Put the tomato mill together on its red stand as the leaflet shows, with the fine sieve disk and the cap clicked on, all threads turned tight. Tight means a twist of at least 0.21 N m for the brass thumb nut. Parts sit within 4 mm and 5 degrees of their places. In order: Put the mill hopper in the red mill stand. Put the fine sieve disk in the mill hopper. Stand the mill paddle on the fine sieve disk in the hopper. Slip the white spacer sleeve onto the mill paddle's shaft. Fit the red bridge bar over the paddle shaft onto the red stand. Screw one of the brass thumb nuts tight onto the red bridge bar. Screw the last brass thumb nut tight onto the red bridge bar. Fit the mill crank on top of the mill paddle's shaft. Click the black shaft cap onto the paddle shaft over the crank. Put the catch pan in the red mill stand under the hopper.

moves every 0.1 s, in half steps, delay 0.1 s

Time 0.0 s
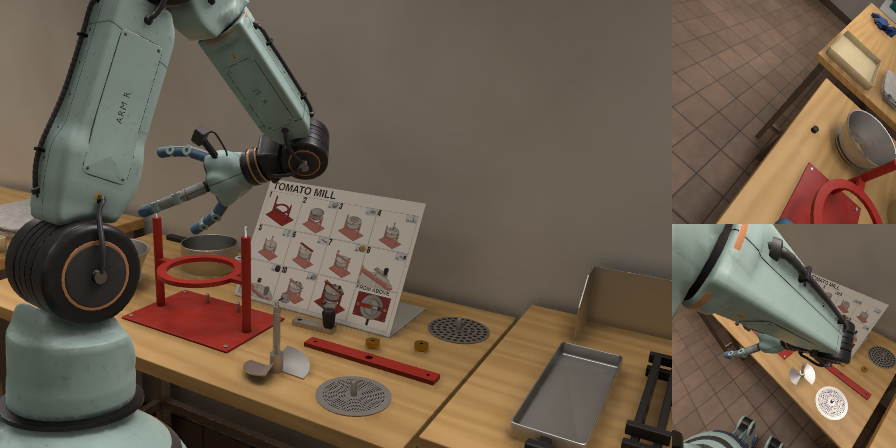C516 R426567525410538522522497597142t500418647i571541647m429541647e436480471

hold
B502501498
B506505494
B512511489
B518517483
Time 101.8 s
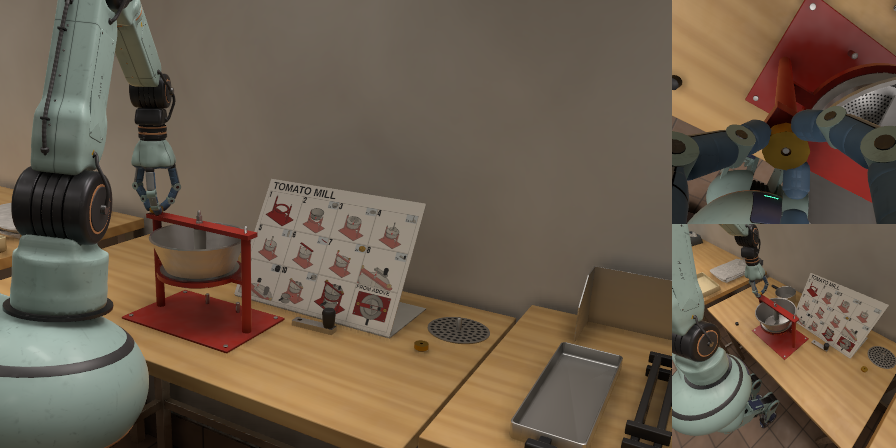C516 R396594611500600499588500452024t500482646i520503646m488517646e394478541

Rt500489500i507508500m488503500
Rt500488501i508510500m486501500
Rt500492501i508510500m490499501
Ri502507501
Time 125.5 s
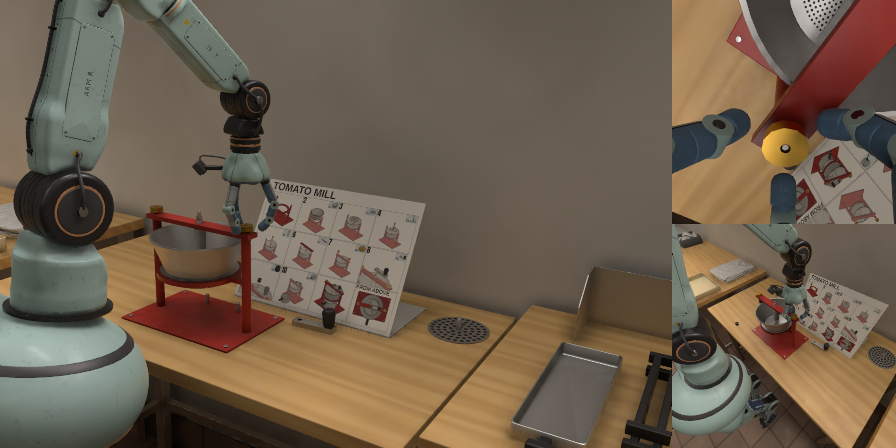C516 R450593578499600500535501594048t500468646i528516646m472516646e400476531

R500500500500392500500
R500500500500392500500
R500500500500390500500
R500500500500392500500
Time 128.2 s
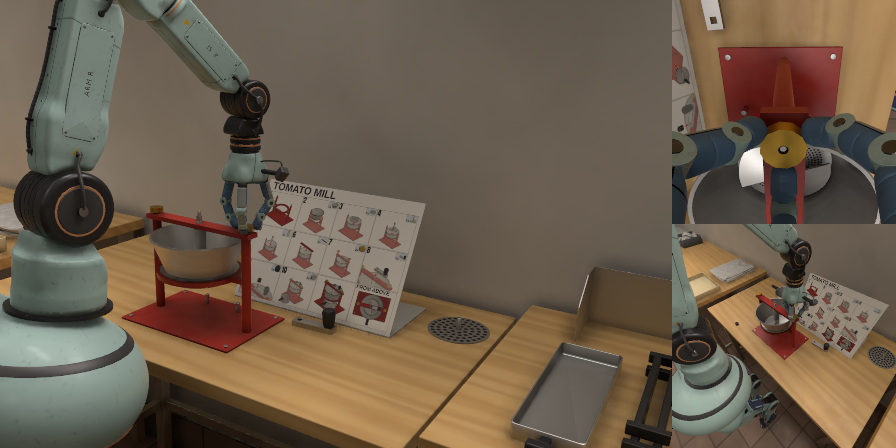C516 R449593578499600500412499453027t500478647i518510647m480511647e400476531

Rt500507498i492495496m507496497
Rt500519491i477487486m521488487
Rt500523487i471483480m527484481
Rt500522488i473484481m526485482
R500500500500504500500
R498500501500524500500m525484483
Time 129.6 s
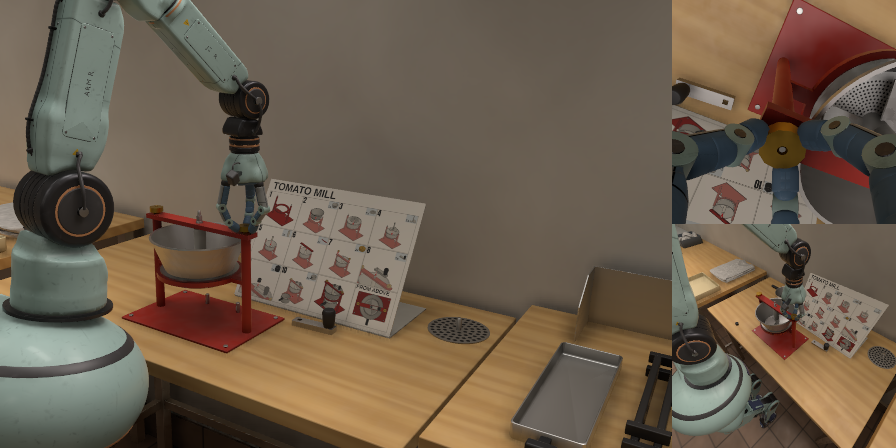C516 R449593578500600500426500568021t500481646i515510646m484510645e400476531

R500500500500608500500
R500500500500608500500
R500500500500606500500
R500500500500608500500
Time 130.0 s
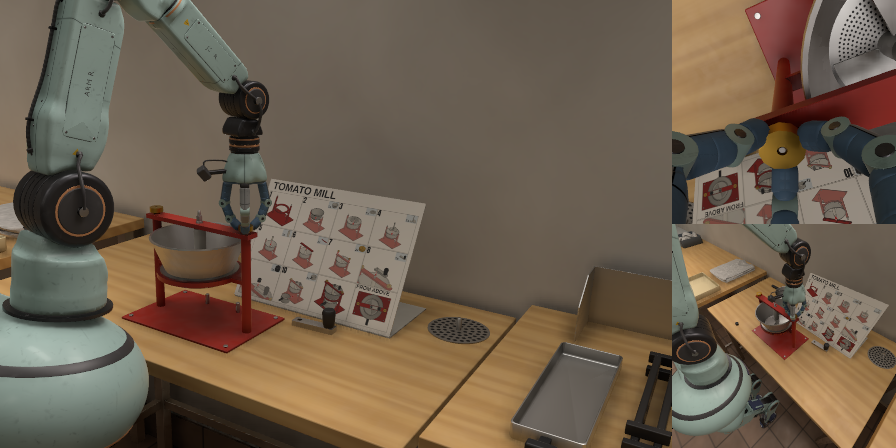C516 R449594578500600499497501600021t500481646i514510646m484510645e400476531

R500500500500608500500i467478471
R500500500500608500500
R499500498500608500500
R497500499500610500500m531477473
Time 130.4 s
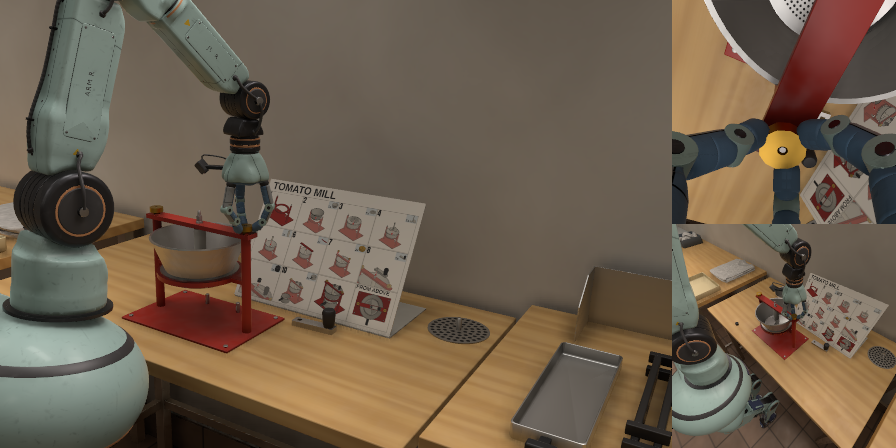C516 R449594579499600499570501571021t500481646i516509646m485511645e400476531

R497500499500608500500
R498500501500608500500i464481471m529474474
R497500502500604500500i462483471m526473475
R498500504500588500500i460485471m524471476
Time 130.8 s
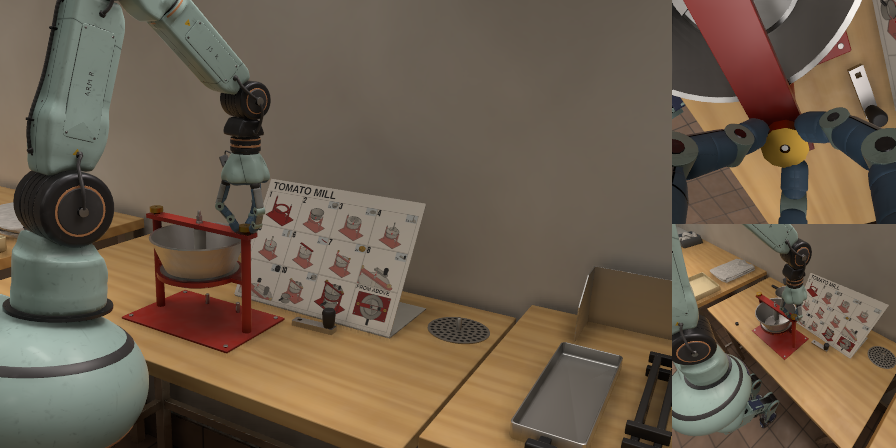C516 R449594578499600499600501500022t500481646i519505646m490515644e400476531

R498500504500568500500i459487470m521468476
R495498496500538500500t501529482i464491474m520464475
R496498493500514500500t501529482i466494476m519462474
Rt501529481i465496476m517460474
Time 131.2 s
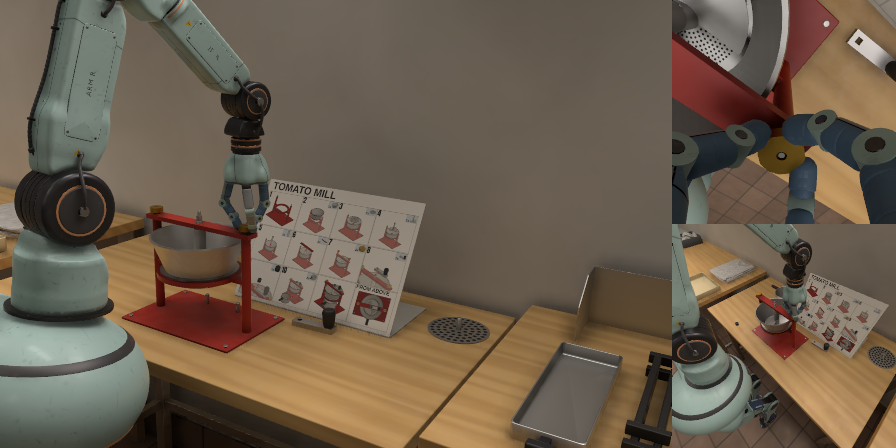C516 R450594579499600500592501461019t500482645i515499644m493519643e401476531

Rt501528482i464498476m516459474
R496498493500504500500t501529481i464499476m516458473
R496498493500528500500t501529482i464500477m515457473
R496498493498554501500t502529482i464501477m514455473
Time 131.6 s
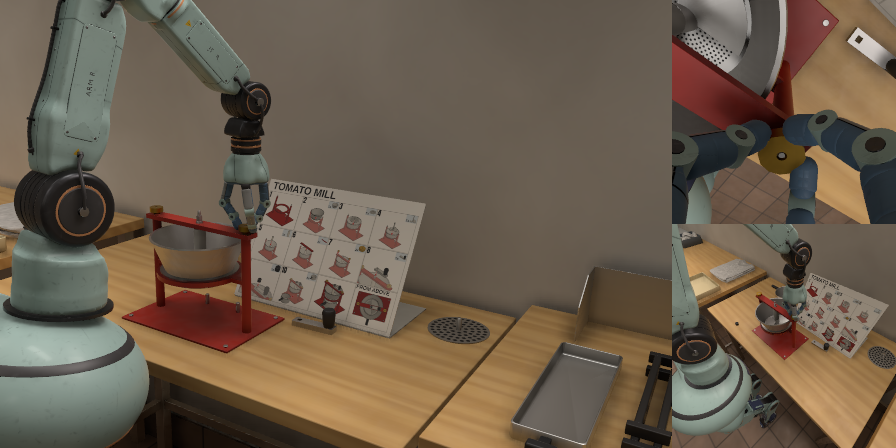C516 R450594579499600500590501457019t500482645i515500644m494519643e401476531

R496496493498566501500t502528482i463502477
R496496493497564499500t500527484i467490474m518470479
R491498485497540499500t500525484i470490475m510476486
R490496480498516501500t500523486i474494480m507483490
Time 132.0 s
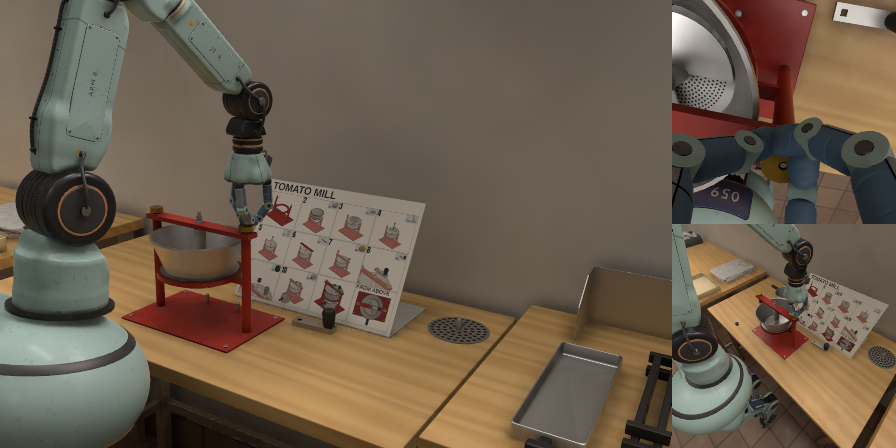C516 R450594581499600500563500423005t500489642i506493639m509507633e401477532

Rm507485491
Rt500524485i472497480m507485490
R498502485500502500500t500526484i471496479m509485489
R498502485498526501500t500527483i470496478m510484488
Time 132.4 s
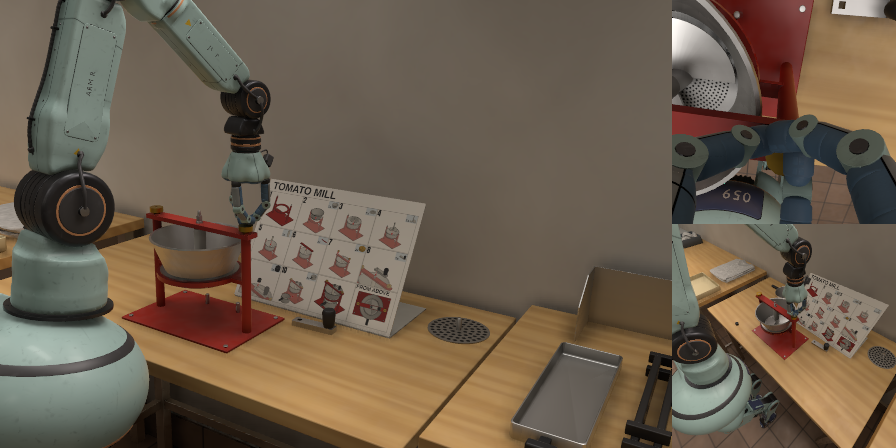C516 R449593580499600500560500420006t500489644i507491640m509505634e401476531

R498502485498552501500t500528483i469495477m511484487
R498502485498564501500t500529482i468495476m512483487
R498502485498562501500t500529481i468495475m512484486
R501504486498538501500t500529480i467495474m512484485
